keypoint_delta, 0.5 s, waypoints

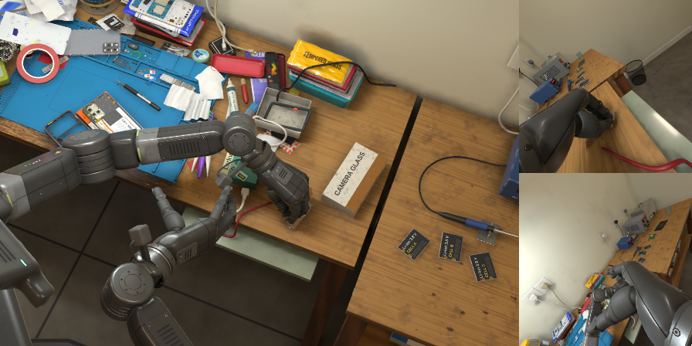R -49 1311 618, -7 32 94, 100 8 4, 96, tips 15 -12 123, 21 106 124, 4 106 125, -13 107 122, -28 104 102. L 142 1670 742, 14 97 -20, -85 23 47, 0, tips 14 -45 123, 21 -55 126, 4 -50 124, -12 -46 122, -28 -49 109. Camera 1685, 4 89 45, 100 -5 0

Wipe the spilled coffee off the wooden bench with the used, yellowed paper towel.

R500500501 L494502494500501501500501501t503486494i499513495m500504498r500500500l500500500
